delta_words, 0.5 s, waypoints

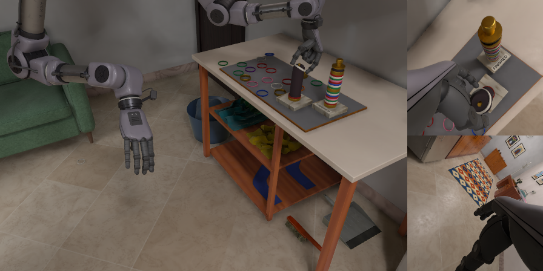R -202 598 713, -19 97 -15, 49 -3 -87, 96, tips 15 -12 123, 26 105 124, 5 106 125, -16 106 122, -40 102 103. L 340 534 1140, -54 82 -19, -79 -57 -22, 38, tips 15 -10 125, 24 -82 126, 5 -44 74, -11 -40 66, -27 -38 60. Base. Camera 1363, -2 59 80, 100 4 0

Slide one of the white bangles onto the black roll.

R right 0t500500500i500500500m500500500r500500500l500500500 L right 0 close 13t500490500i499510500m500500499r500500500l500500500 B500500500
